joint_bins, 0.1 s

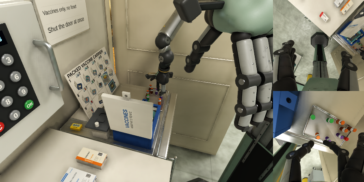R joints 78 100 -121 127 -55 -31 -154, 214 -484 116, -1 -15 -99, -10 -98 15, 24, tips 0 -22 145, 23 102 129, 0 20 146, -23 102 129. L joints 133 23 -96 114 -84 41 -89, 404 61 527, 0 0 -100, 0 -100 0, 126, tips 0 76 145, 23 -74 147, 0 -74 147, -23 -74 147. Torso joints 934. Base. Camera 595 230 665, -26 -78 -57, -95 31 1

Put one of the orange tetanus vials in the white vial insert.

124 125 123 123 139 128 124 49 128 128 128 128 128 128 128 128 128 128 128 128 128 128 128 128 128 128 128 255 128 128 128 128 128 128 128 128 128 128 128 128 128 128 128 128
